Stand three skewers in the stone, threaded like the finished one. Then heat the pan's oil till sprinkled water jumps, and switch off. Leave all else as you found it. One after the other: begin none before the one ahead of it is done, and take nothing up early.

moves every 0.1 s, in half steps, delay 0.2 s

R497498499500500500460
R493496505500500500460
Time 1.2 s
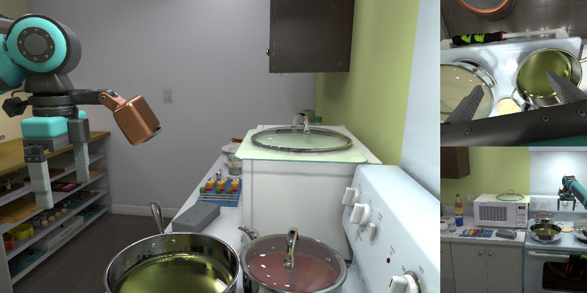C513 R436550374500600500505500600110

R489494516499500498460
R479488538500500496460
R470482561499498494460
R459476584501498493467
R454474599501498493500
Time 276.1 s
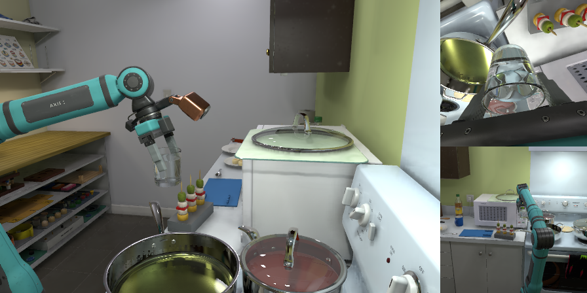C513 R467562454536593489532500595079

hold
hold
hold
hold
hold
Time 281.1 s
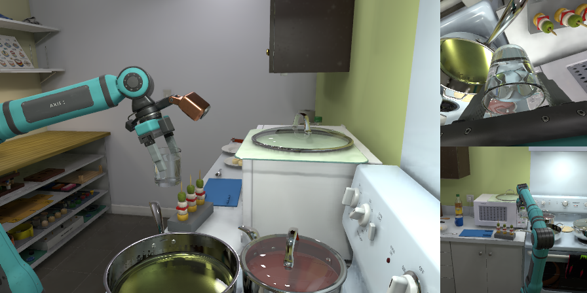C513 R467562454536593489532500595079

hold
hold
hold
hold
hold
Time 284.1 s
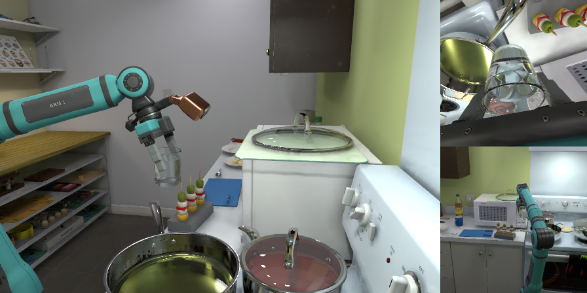C513 R467562454536593489532500595079

hold
hold
hold
hold
hold
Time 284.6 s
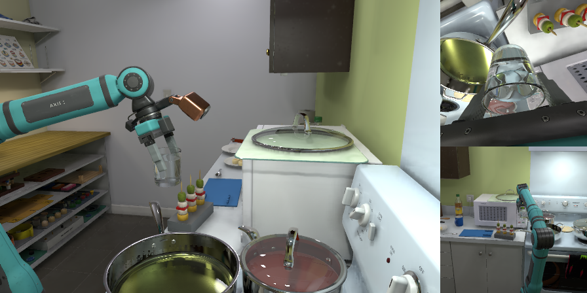C513 R467562454536593489532500595079

hold
hold
hold
hold
hold
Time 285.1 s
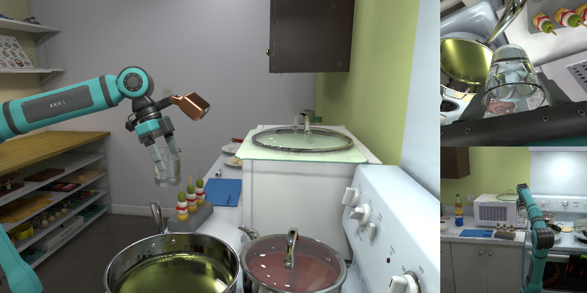C513 R467562454536593489532500595079

hold
hold
hold
hold
hold
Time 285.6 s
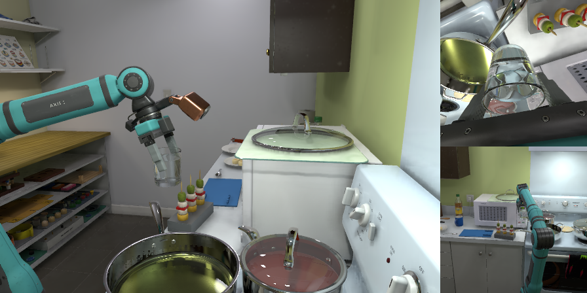C513 R467562454536593489532500595079

hold
hold
hold
hold
hold
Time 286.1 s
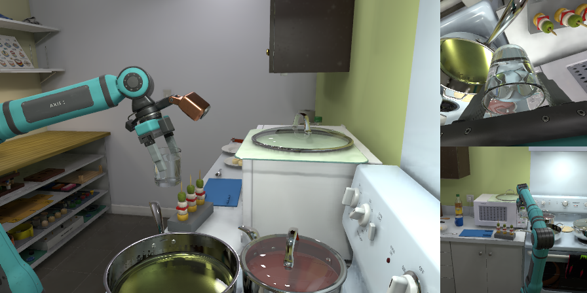C513 R467562454536593489532500595079

hold
hold
hold
hold
hold
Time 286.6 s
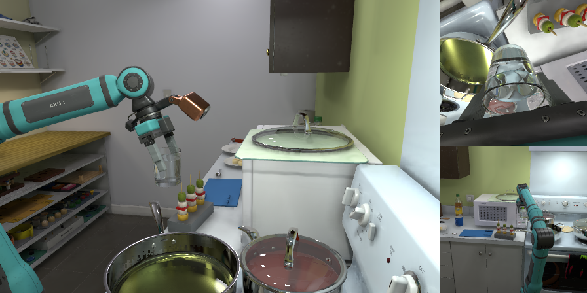C513 R467562454536593489532500595079

hold
hold
hold
hold
hold
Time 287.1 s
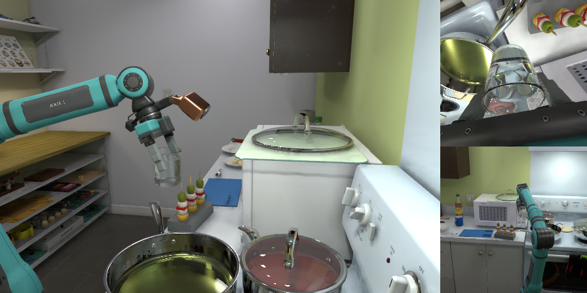C513 R467562454536593489532500595079

hold
hold
hold
hold
hold
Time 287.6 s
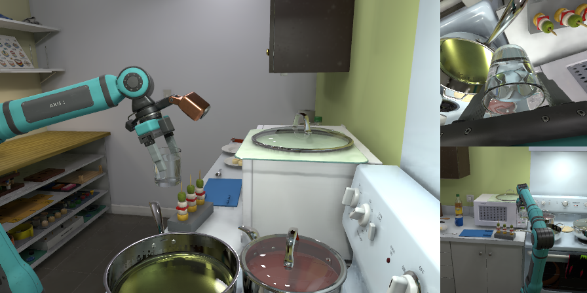C513 R467562454536593489532500595079

hold
hold
hold
hold
hold
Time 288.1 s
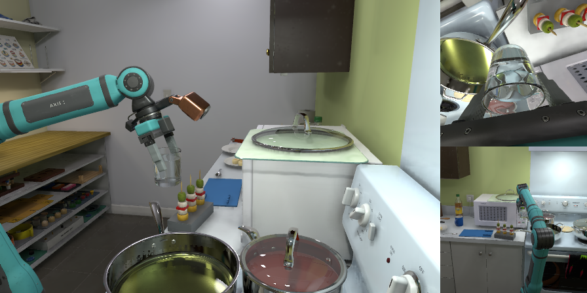C513 R467562454536593489532500595079

hold
hold
hold
hold
hold
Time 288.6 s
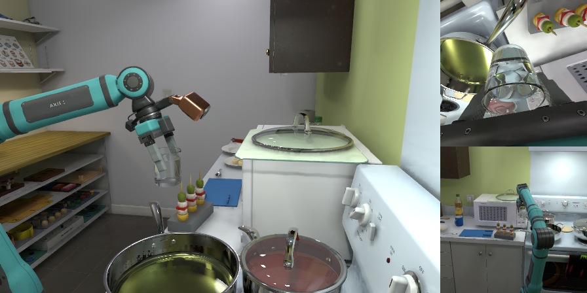C513 R467562454536593489532500595079

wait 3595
R497496499
R497496497500502500500
R495500489
R495504478500504500500
R493510464500504500500
R491514451500506500500
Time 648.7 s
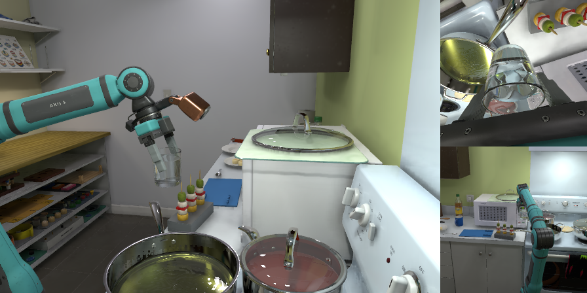C513 R467563453536593488532500595079

R489520437500508500500
R488524424498510501500
R486530414498510501500
R485532408499512503500
R486532404500512504500
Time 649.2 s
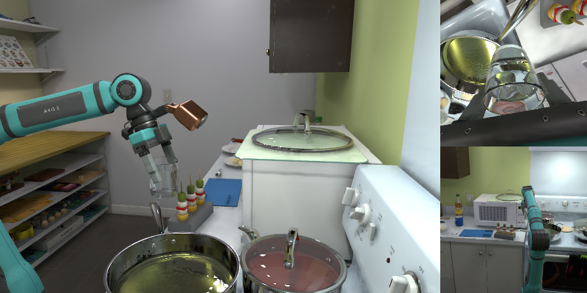C513 R465568440535593487538499593079

R485534402499514507500
R485532408500512509500
R486530414500512511500
R486526425501510513500
R487522436500508515500
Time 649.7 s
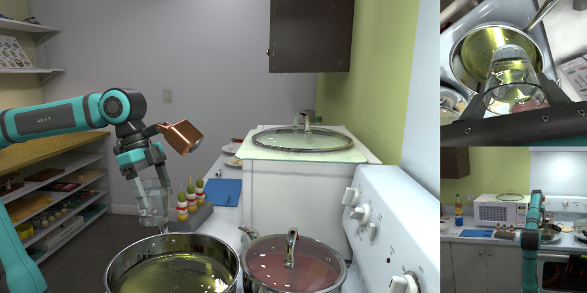C513 R463576419529594484546501589079

R488516453501506517500
R490510467502504519500
R494504481504502520500
R493500490503502521500
R494498496503500521500
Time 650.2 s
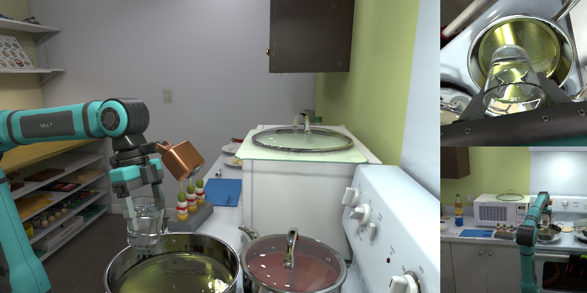C513 R460581407516597484550506586079

R494496501503500521500
R495496502504500520500
R496496502504500520500
R495496502504500518500
R494496501504500518500
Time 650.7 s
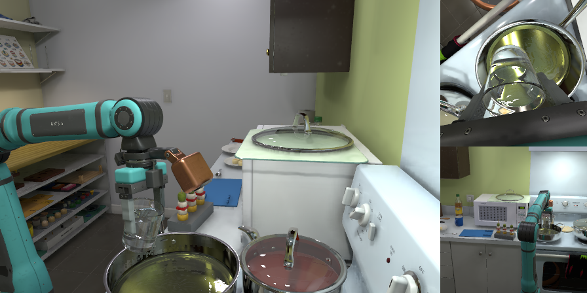C513 R460582406501599487549511586079

R494496501503500516500
R496494500503500512500
R496494502502500510500
R496496502501500508500
R496496502501500508500
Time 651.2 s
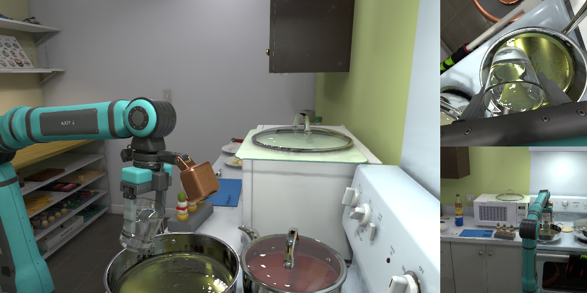C513 R459582406489599489547515587079

hold
hold
hold
hold
hold
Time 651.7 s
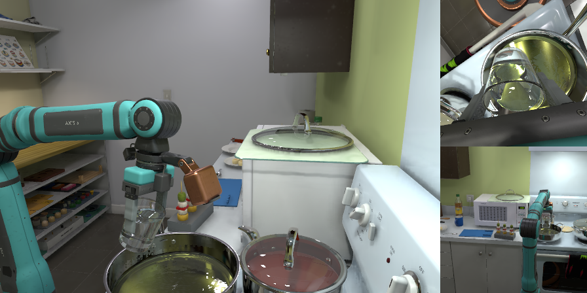C513 R459582406485598490547516587079

R498496501500500504500
R496496502501500508500
R496496502503500512500
R496494502503500512500
hold
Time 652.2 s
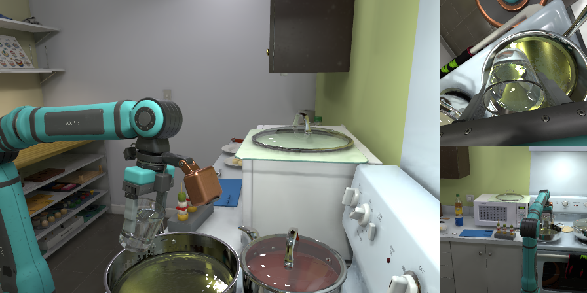C513 R459582406483598490546517587079

hold
hold
hold
R498496501501500502500
R498496501500500504500
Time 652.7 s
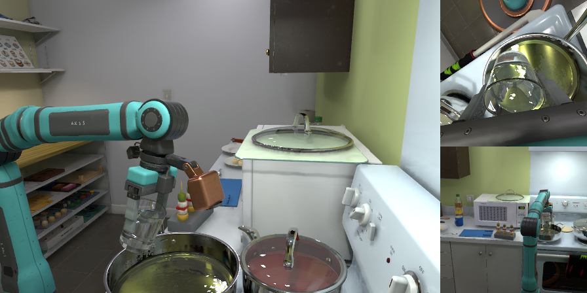C513 R458582406478597491546518587079

hold
hold
hold
hold
R500494500499500487500
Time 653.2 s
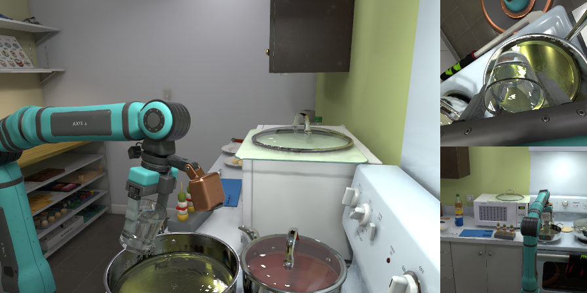C513 R458582406476597491545519587079

R503496501497500479500
R501494502496500480500
hold
hold
R498496501
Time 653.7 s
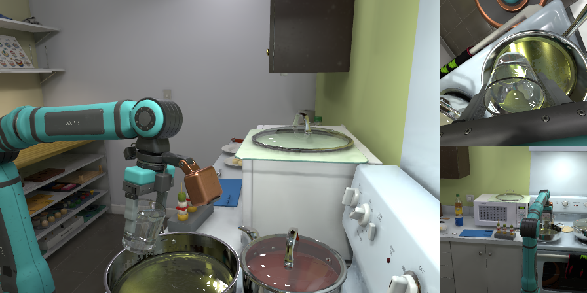C513 R459582406486598490547516587079

hold
hold
hold
hold
hold
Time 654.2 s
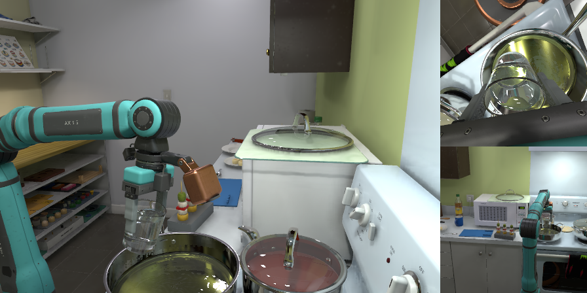C513 R459582406486598490547516587079

hold
hold
hold
hold
hold
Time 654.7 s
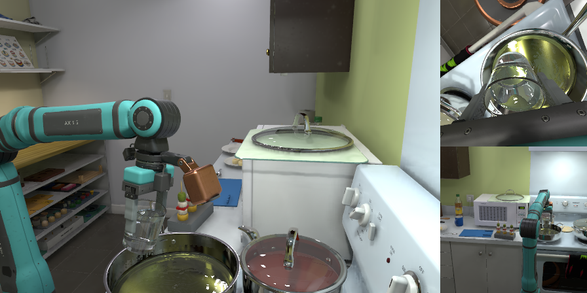C513 R459582406486598490547516587079

R497496499
R498496496496500502500
R497494493495500502500
R498494490492500506500
R497492488490500507500
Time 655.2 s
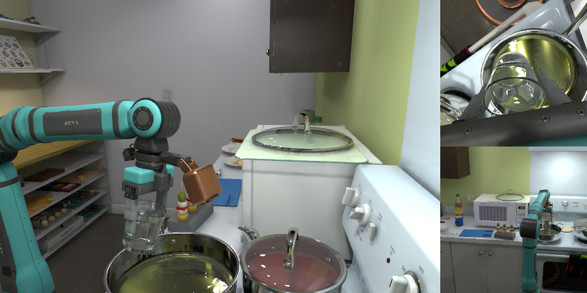C513 R459582406486598489547517587079

R499494483486498508500
R498494481484498509500
R497494479483498510500
R498494481483500510500
R499494483484500509500
